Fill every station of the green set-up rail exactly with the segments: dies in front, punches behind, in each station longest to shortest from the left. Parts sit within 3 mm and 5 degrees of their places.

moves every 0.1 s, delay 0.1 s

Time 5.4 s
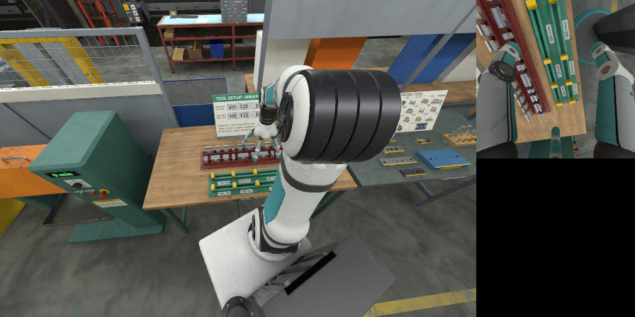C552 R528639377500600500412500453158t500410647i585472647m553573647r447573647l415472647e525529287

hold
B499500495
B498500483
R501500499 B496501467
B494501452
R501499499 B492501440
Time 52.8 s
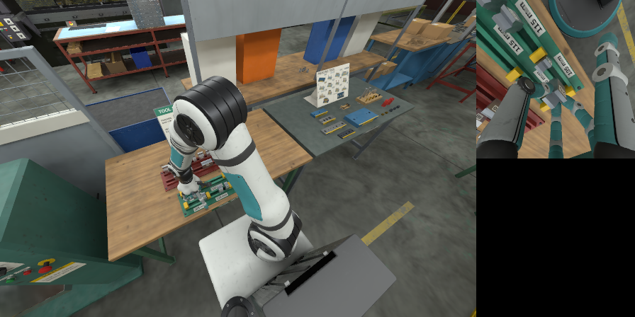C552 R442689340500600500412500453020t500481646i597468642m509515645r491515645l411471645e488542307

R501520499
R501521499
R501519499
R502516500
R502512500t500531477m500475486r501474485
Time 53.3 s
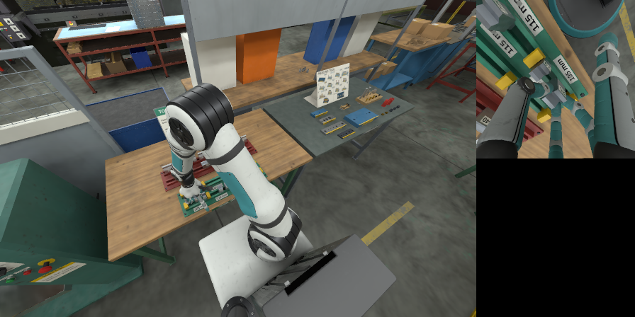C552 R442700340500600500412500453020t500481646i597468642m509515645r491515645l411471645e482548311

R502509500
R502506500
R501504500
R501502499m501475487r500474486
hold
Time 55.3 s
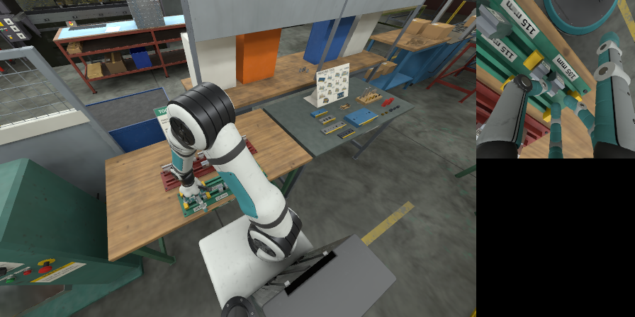C552 R442696341500600500406500466031t500476646i599468641m513518645r487519645l406470643e483546311

R489488514500517500500i509497493l488496491
R487493516500517500500i507498494r499501501l491497493
R487497517500517500500i505498495l493498495
R487498517500517500500
R487499517501517500500
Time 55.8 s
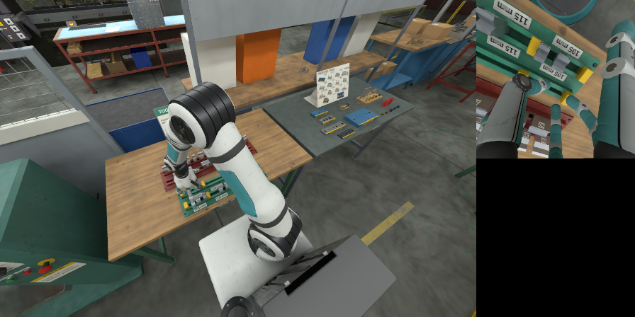C552 R435692350501600500400501498037t500473647i609465633m516521646r485521647l388464630e483547312

R486499517501517500500l499499498
R486499517500517500500l498499498
R487499517500517501500l497499497
R487499517500517501500
R487499517500517500500l498500498
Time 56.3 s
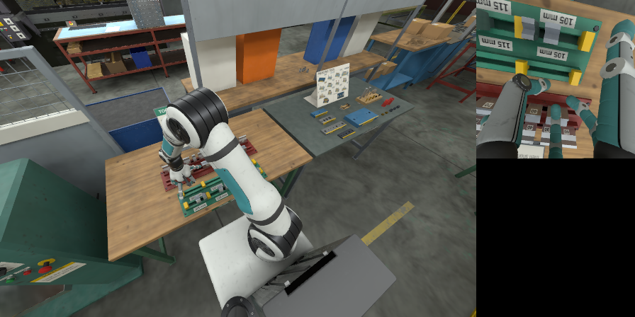C552 R427692359500600500405500530037t500473647i609464633m516521646r485521647l388464630e479552317

R486499517501517500500
R486499518501517500500l498499498
R487499517500517500500
R487500517500517501500
R487501517501517501500l499500499
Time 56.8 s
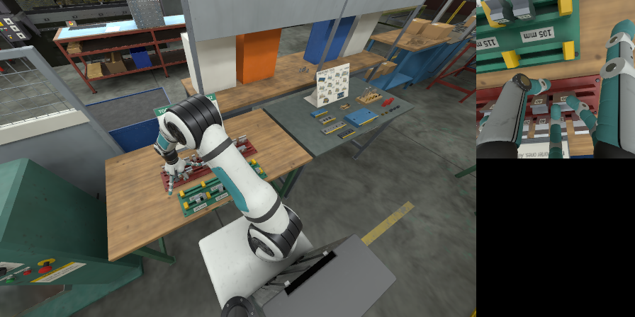C552 R419692369501600500420501559037t500473647i609464633m516521646r485521647l387463629e475558321

R487503517500517500500
R486504517500517500500
R488505515501517500500
R490504514501517501500
R492504511500514501500l498499498
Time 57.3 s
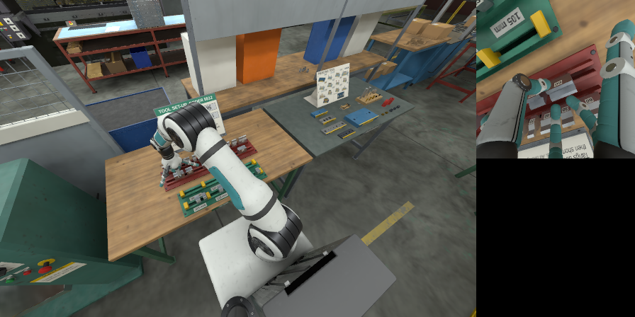C552 R412694377501600500440501580037t500473647i609464633m516521646r485521647l389464631e471566326

R494503508500509501500
R498501504500504500500
hold
R501499499
R501499499
R501501500
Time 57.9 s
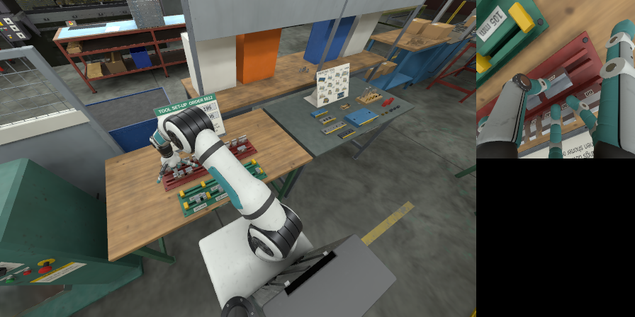C552 R409696381501600500453501588037t500473647i609464633m516521646r485521647l387463629e469570328

R501509500
R501517500
R501518500
R501514500501501501500t500502500i504499496m499499500r501498500
R501509499t500505500m497496500r503496500
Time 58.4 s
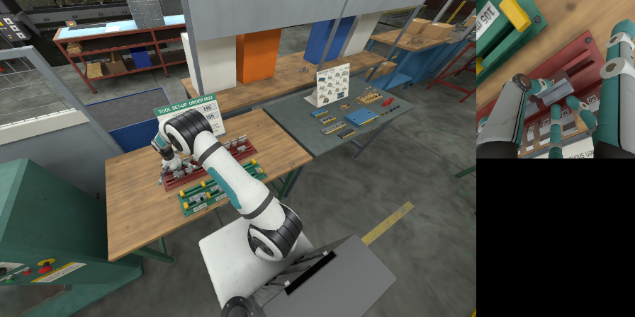C552 R409702381501600499453501588037t500473647i609464633m516521646r485521647l387463629e467574330

R502506499r503496500
Rt500499500m497496500r503495500
Rt500507497m497496498r503495497l501500501
Rt500520489i501500499m491487491r509486491l503501503
Rt500531480i498501502m486479484r514479484l506502505
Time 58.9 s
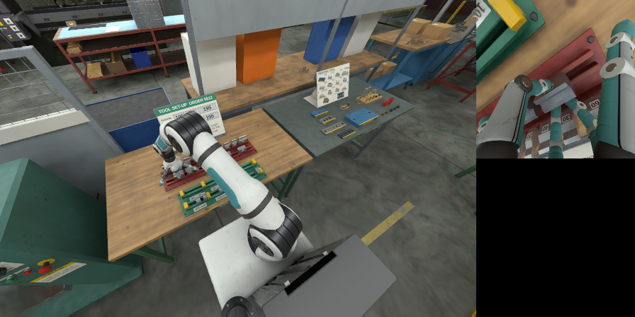C552 R409705381500600500454500589030t500475647i609465633m513518647r488518647l387463629e467576330

R501499499t500532478i496501504m486477483r515477482l508503507
Ri495502504r513476483
Ri495502504l506502505
Ri495502504m489477484r511476484l506502505
Rl506502504
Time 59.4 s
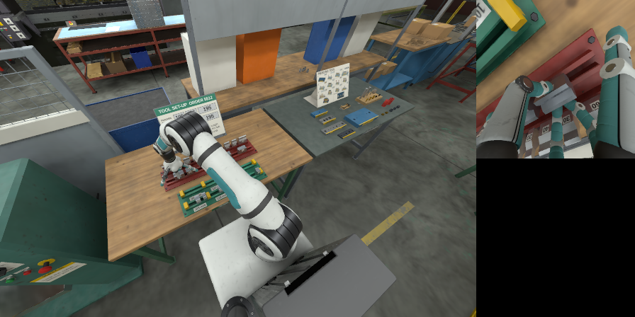C552 R409706381500600500454500589025t500478646i603467638m510518645r491518645l395466637e467576330

Ri498500501r510475484l503501502
Rm490476485
hold
hold
R501497500
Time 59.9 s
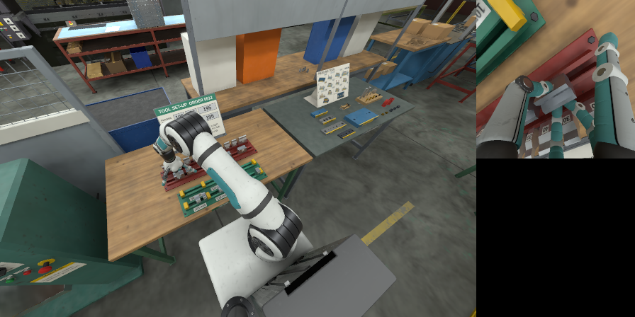C552 R409706381500600500454500589025t500478646i596468642m510517645r490517645l403469642e467576330

Rm491476484r509475483
hold
Rm491475484
Rm492475484r508474484
R501493499
R501486499
R502475498
R504463496
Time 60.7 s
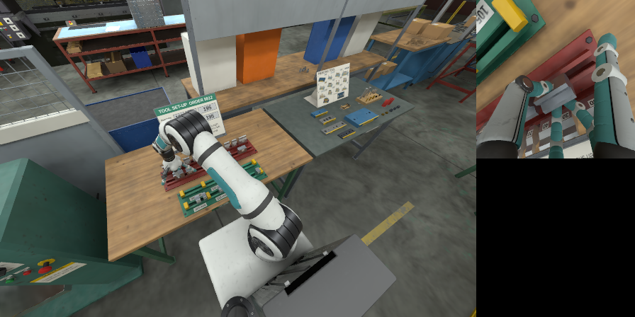C552 R409703381500600500454500589025t500478646i596469643m510517645r490517645l403469642e468574330

R509461486m493475484r507474484
R517468471
R523479459
R525489454m494475485r506474484
R527496452
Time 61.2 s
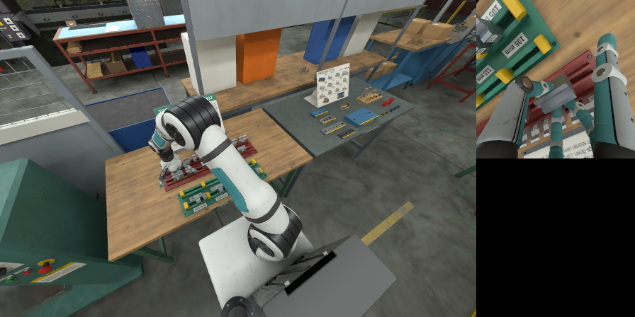C552 R416688367500600501454499589025t500478646i596469643m511517645r490517645l403469642e475558321

R527498452
R526498454t500531478r505474485
R525499456
R522499463
R517500471m495475485r504474485
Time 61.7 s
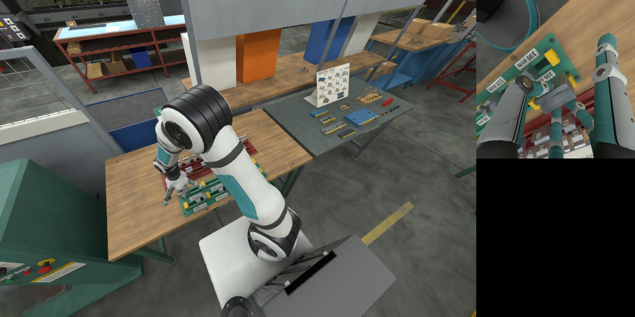C552 R429689342500600501454499589025t500478646i596469643m511517645r490517645l403469642e481546308

R511500482
R505499492
Rm496475486
R501497500
hold
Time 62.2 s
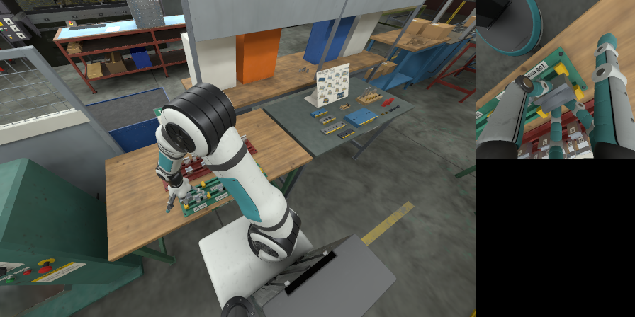C552 R432689336500600501454500589025t500478646i596469643m511517645r489517645l403469642e483544305

hold
Rt500532478m497475486r503474486
hold
R502498499
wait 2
Rm498474487r502474486
R501498500
R501505500
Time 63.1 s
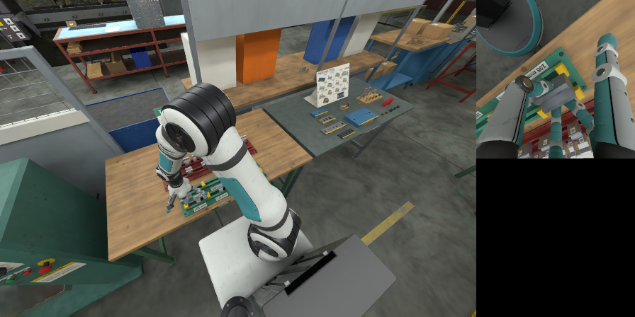C552 R432690336500600500454500589025t500478646i596469643m511517645r489517645l403469642e483544305

R501513500
R502514500
R502508500t500532477m499474486r501474486
R505502501
R508499503
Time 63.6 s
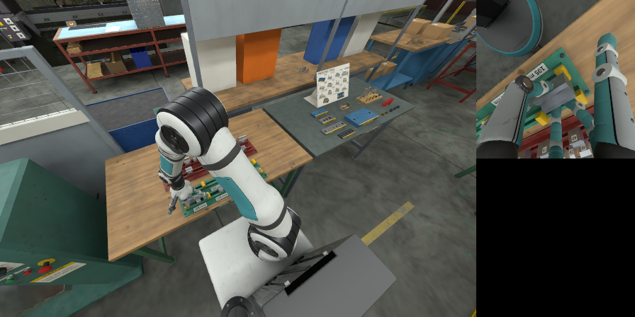C552 R433696336500600500454500589025t500477646i596469643m511517646r489517645l403469642e480547307

R509498504
R509498504m500474486r500474486
R509497504
R508497504
R505498502
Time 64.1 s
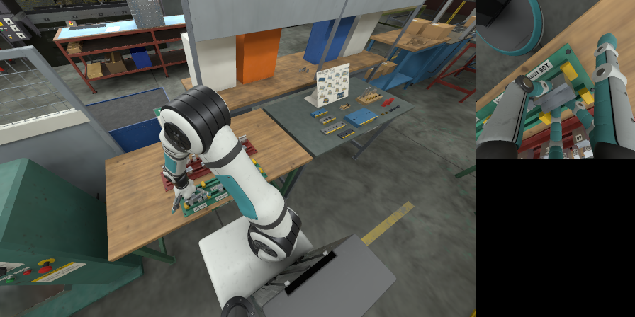C552 R436696338500600500454500589026t500477646i596469643m511516645r489516645l403468642e481547309

R502500500r499474487
R501504499
R501507499
R501510499
R501511500
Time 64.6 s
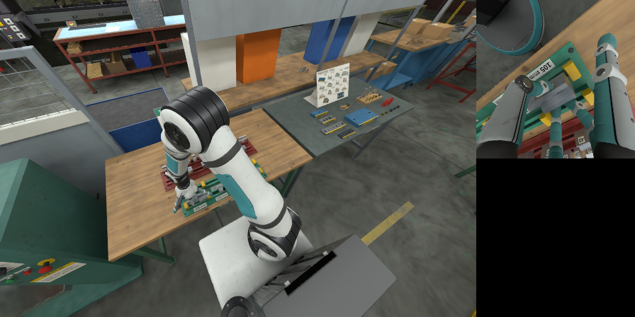C552 R437699339500600500454500589026t500477646i596469643m511516645r489516645l403468642e480548310

R501510500m501474487r498474487
R502507499
R502504499
R502502500
R501500500
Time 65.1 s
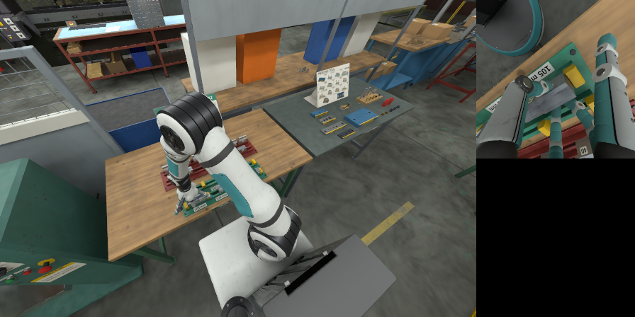C552 R437705339500600500454500589026t500477646i596469643m511516645r489516645l403468642e476552312

Rm502474487
R501498499
hold
R502500499t500526484i503499498m499480490r501480491l498499499
Rt500509496i501500499m499494498r501494498l499500500
R502500499t500499500i501500500m501500500r499500500
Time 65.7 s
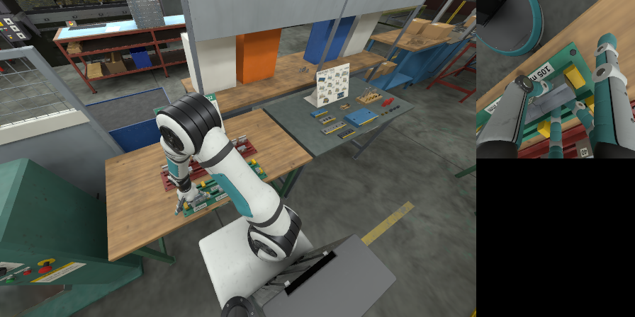C552 R437706339500600500454500589026t500477646i596468642m511517645r489516645l402468641e476552313

Rm501500500r499500500l501500501
Rt500499500i501499499m501500500
Rm501500500r498500500
Rt500498500i502499499m503502500r497502500l498499498
R502498500i501500500r497502499
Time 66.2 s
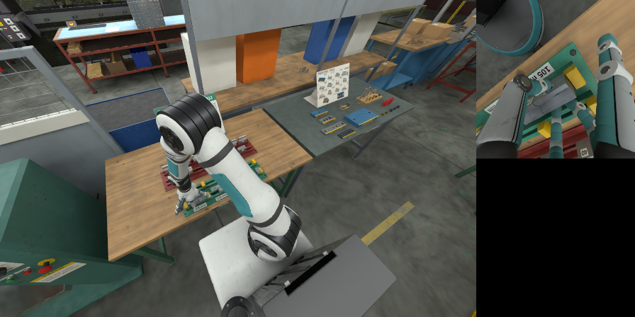C552 R437706339500600500454500589031t500475646i596468643m512519646r488519646l403468642e476552313

R501490500i501500500m503501499r497501499
R500481502t500501500i501500500r499500500l501501501
R498474511t500501500i507498495m501501501r499501501l494499496
R496473522m501501501l491497494
R492482535t500499500i511497492m501501501l489496492
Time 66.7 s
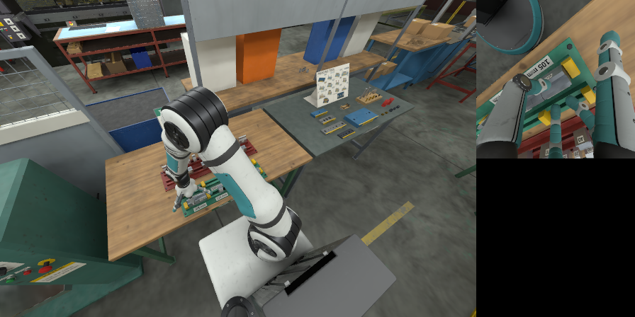C552 R436698342500600500454500589035t500474646i600467640m515521646r485521646l399468639e479549311

R489492544i507498495r499501500l491497493
R488498547l494498495
R488499547i504499496
R489499547i506498495
R489499547l498500498
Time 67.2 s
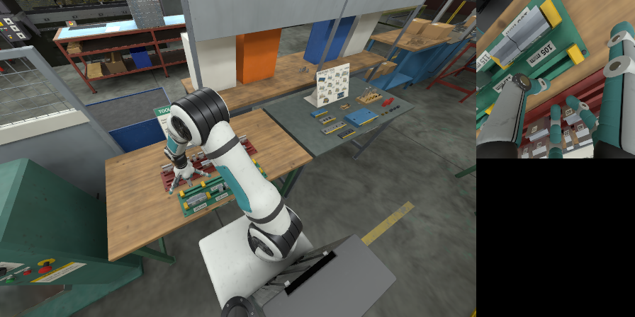C552 R430694366500600500454500589037t500473646i608465633m515521646r484522646l389464631e480554320

R490501544
R491502540l498499498
R493502532l497499497
R495502523
R498501512l499499499
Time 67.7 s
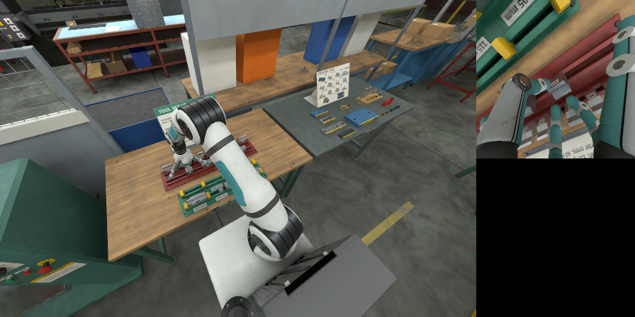C552 R425696387500600500454500589038t500473646i612464630m515521646r484522646l388464630e477564331

R500499503l499499498
hold
R501498499500500500500
R501499500l498500498
Rl498500498
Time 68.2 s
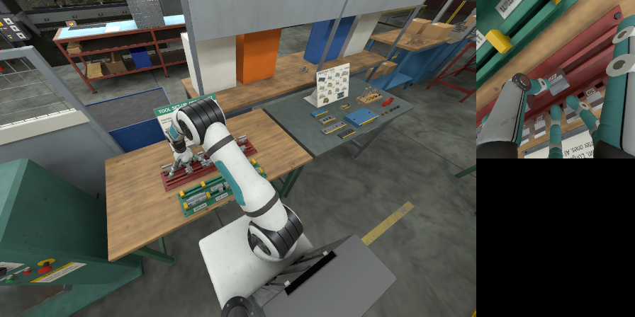C552 R424696389500600500454500589038t500473646i612464630m515521646r484522646l391464632e476566332

R501501500
R499509499l498499498
R498517498l495498496
R499518498
R500515499500499500500t500501500m499499500r501499500
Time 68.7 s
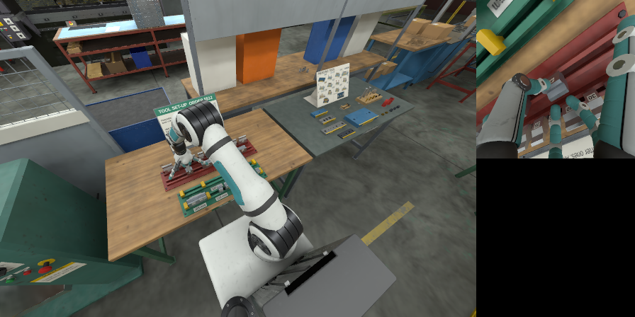C552 R423701389501600500454500589038t500473646i612464630m515521646r484522646l390464632e475569333

R501510499t500505500m497496500r502497500
R502506499
Rt500502500m497496500r503497500
Rt500499500m501500500r503497500
Rt500507497i499500500m497494497r503496498l501500501
Rt500521489i497501503m490485491r508487492l505502505
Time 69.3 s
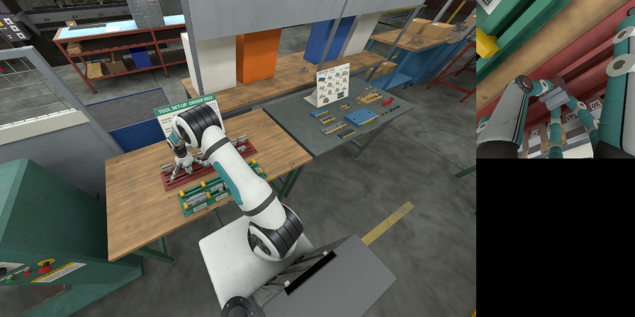C552 R423705389501600500453500588032t500475647i612463630m513519647r487519647l387463629e473572335

Rt500531480i494502505m484477483r513479484l506502505
R501499500t500532478i494502505m484476482r514478483l506502505
Ri494502505m486475482r513477483l506502505
Ri494502505m488475483r512477485l506502505
Ri494502504r511477485l506502505
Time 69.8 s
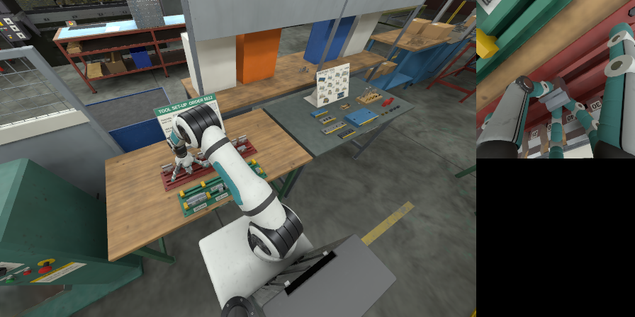C552 R423706389501600500453501588026t500479646i606466635m509518645r490518645l394465635e473573335

Ri494502504m489475483l506502504
Ri494502504l503501502
Ri493502504r510477485
R501498500m490474483l503501502
hold
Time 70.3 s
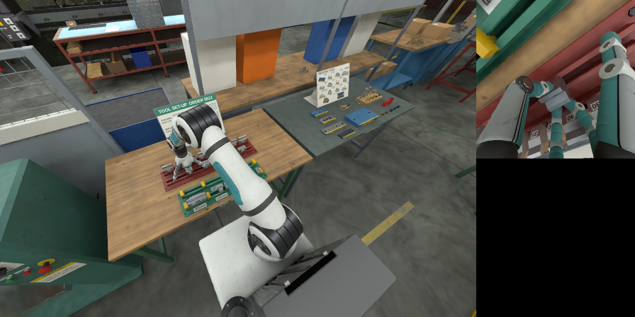C552 R423706389501600500453501588025t500478646i597469642m510518645r490518645l401468640e473573335

R501497500i496501502r509476485
hold
hold
R501491500i498501501m491474483
R501482500
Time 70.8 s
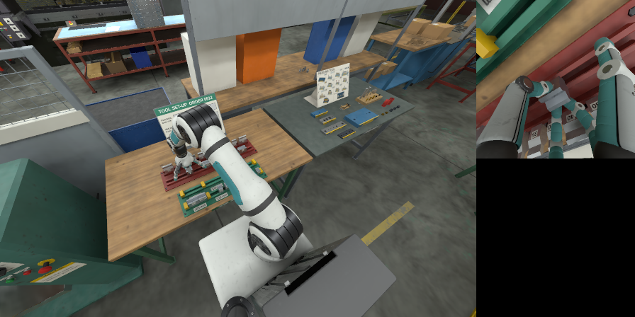C552 R423705389501600500453501588025t500478646i591470645m510518645r490518645l404469642e473573335

R502471498
R506463495m491473483r508476485
R518465488
R531472482
R542483483m492473483r507476485
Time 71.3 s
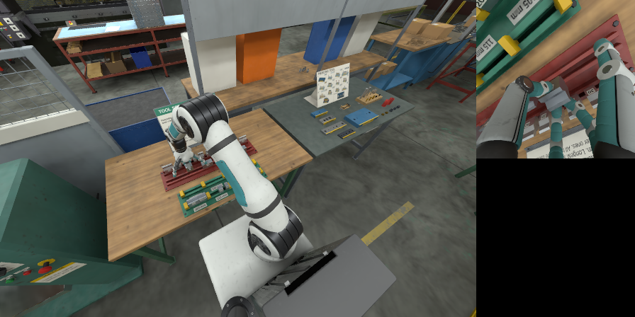C552 R428690385500600500453500588025t500478646i590471645m510517645r490517645l404469642e479562330

R548492487
R551498492
R551499495
R551498497m493473484r506476486
R551497498
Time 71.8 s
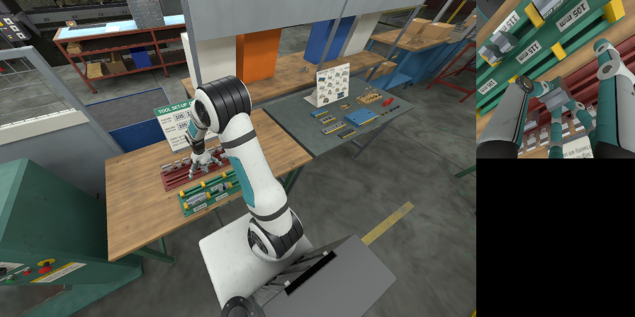C552 R454688380500600500453500588025t500478646i590471645m510517645r489517645l404469642e492550325

R552498499
R552498501
R551498502
R551498502m494473483r505476486
R551498503
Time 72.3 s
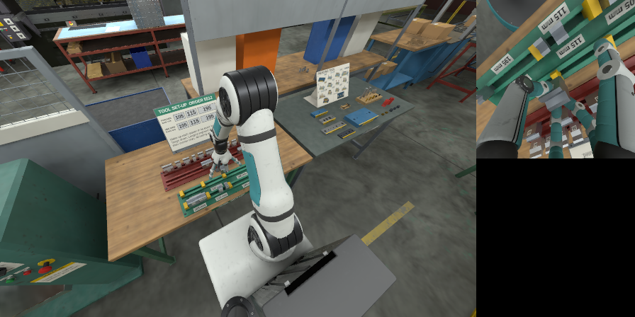C552 R481688380500600500453500588025t500478646i590471645m510517645r489517645l404469642e504544324

R551498504
R551498504m495473484r504476487
R550498504
R548499504
R544500504
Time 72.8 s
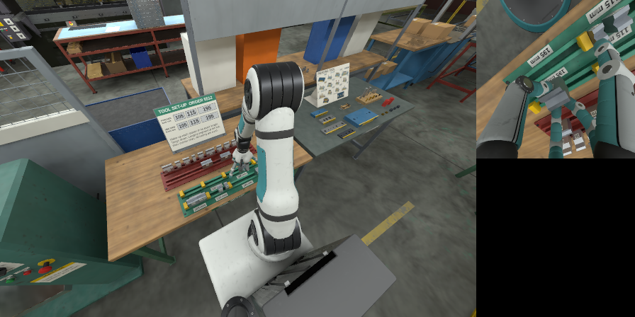C552 R508688382500600500453500588026t500478646i590471645m510517645r489517645l404469642e516542324

R535501503
R525501503m496472484r503476487
R513500502
hold
hold
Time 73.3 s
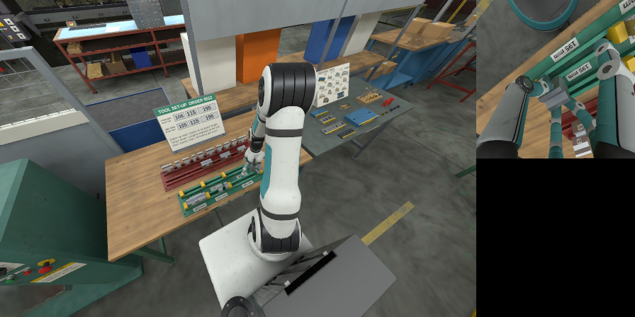C552 R522689384500600500453500588026t500478646i590471645m510517645r489517645l404469642e523543326

hold
Rm497472484r502476487
hold
R500498498
hold
Rt500532478r501475488
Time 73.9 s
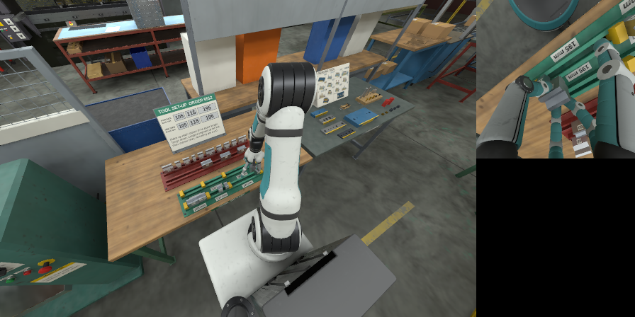C552 R522689383501600500453500588026t500478646i590471645m511517645r489517645l404469642e523543326

hold
hold
R501509499m498472484r500476487
R501519500
R501523500
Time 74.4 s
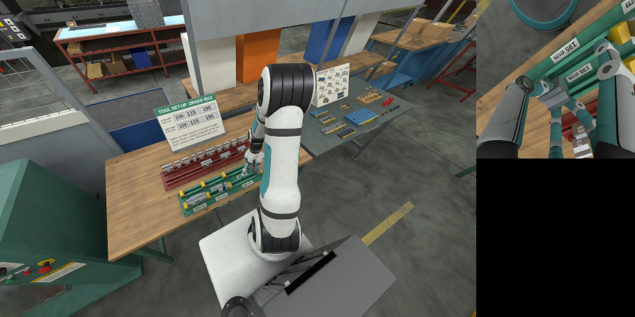C552 R522693383501600500453501588026t500478646i590471645m511517645r489517645l404469642e523543327

R501520500
R502517499t500532477m499472485r500476488
R502513499
R502510499
R501507500
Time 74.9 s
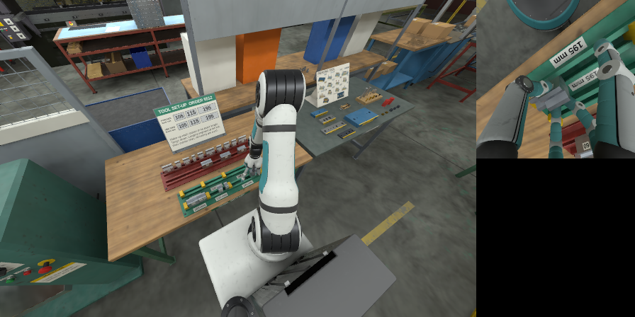C552 R522703384501600500453501588026t500477646i590471645m511516645r489517645l404469642e523550336

R501504500r499476488
R501503500
hold
hold
R501501499t500526484m497479489r502482491
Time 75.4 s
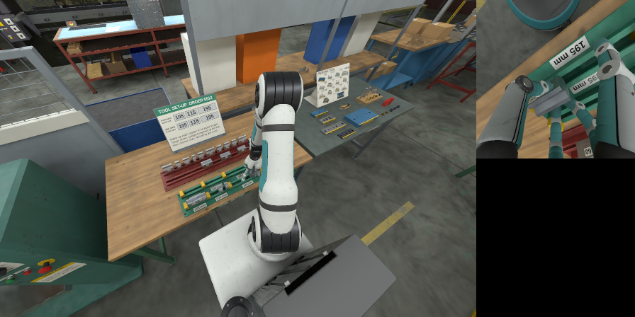C552 R523706384501600500453500588026t500477646i590471645m511516645r489517645l404469642e523552338

Rt500509496m499493497r500494498
Rt500499500m501500500r499500500
R501501499m501500500r499500500
Rt500499500m501500500r499500500
Rm501500500r499500500
R501498498t500499500m502501500r498501500
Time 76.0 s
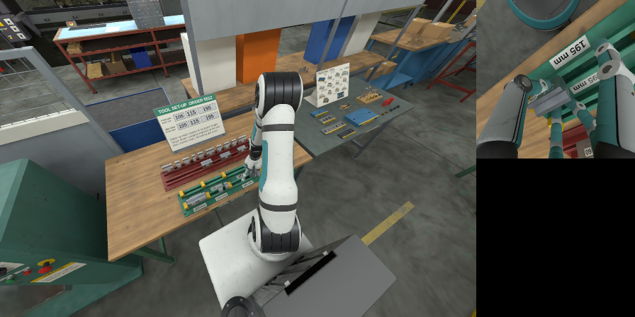C552 R522706384501600500453500588030t500475647i590471645m512518646r489518645l404469642e523552339

R501490499t500499499
R500481501m502501499r498501499
R497474509t500500499m501500499
R493473521t500501500i503499499m501501500r499500500l498499499
R488482533t500500501i513496493m501502501r499501501l491497494
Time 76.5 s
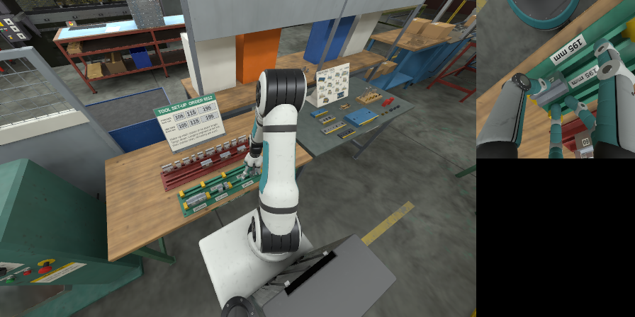C552 R522699386501600500453500588033t500474646i590471645m514519645r487520645l404469642e523549334

R486492542i513496492m502502501r498502502l488496491
R485498545i511497493
R485500546i508497494l496499496
R485500545i509497493l496499496
R485499544
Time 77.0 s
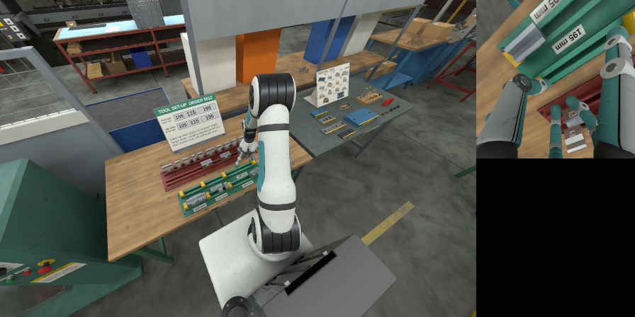C552 R515695405501600499453501588037t500474647i604466637m515521646r485521646l393465634e520555341

R485500542501501501500t500499500i504499496l492497493
R487502539i504499496
R490503531
R493502522l497499497
R496501511
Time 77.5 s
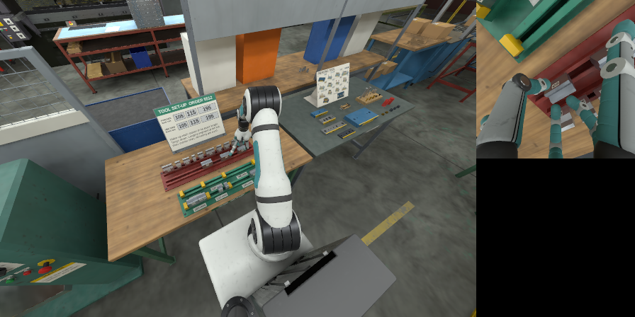C552 R507696430500600499454501589037t500473647i609465633m516521646r485522647l388463630e517568351

hold
hold
hold
R499508499
R499517499
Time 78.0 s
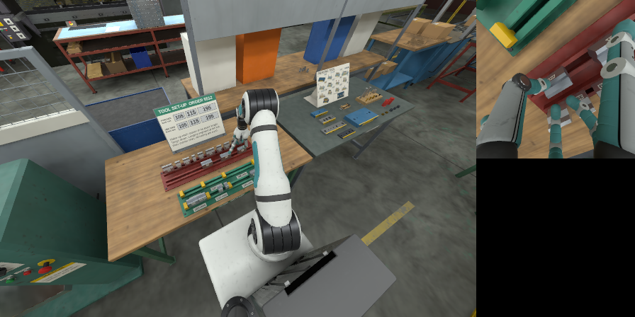C552 R506696433500600500454500589038t500473647i609465632m516521646r485522647l389464631e516570353

R499519499
R500515499t500502500m499499500r501499500
R500510498t500505500m498497500r503496500
R501506498t500505500
Rt500501500m497497500r503496500
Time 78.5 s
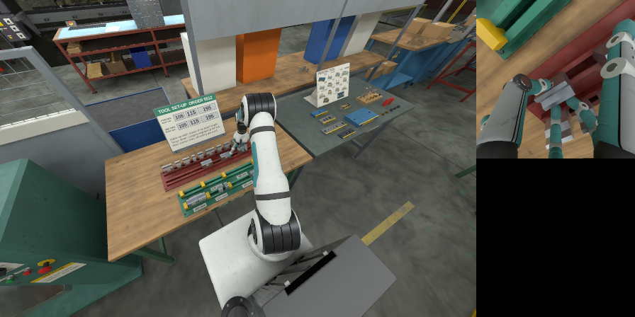C552 R506705433500600500454500589035t500475647i609465632m515521646r486520647l389464631e515575356

Rm499499500r500500499
R500500499t500514493i502499498m494492495r506490494l500500499
Rt500526485i499500501m489483489r512482488l502501502
Rt500533477i496501503m484477482r516476482l505502504
Ri494502504m486477484l506502505
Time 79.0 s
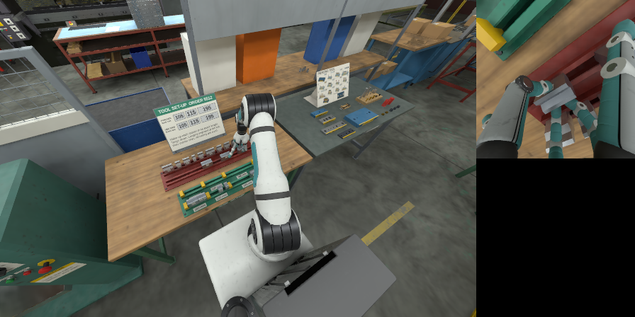C552 R506706432500600500454500589028t500478646i609465633m512518645r489518646l391464633e515576356

Rt500531478i494502505m488477484r513476483l506502505
R500498500t500530479i494502504m490477485r511476484l506502505
Ri494502504
hold
Ri494502503m491477485r510475484
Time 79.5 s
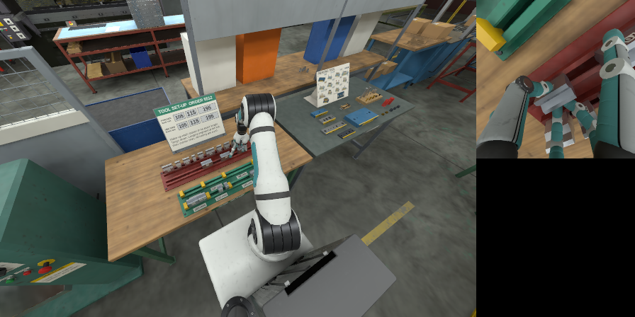C552 R506706433500600500454500589025t500478646i599468640m510518645r491518645l399467639e515576356

hold
Ri494502503m491476485
R500497500i494502503r509475484
hold
hold
